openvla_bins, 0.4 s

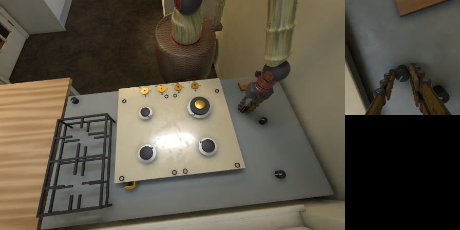R 372 -39 795, 3 43 90, 99 7 -7, 32. Base. Camera 747, -4 -42 -91

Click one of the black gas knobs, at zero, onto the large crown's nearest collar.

127 126 122 128 128 128 40 128 128 128
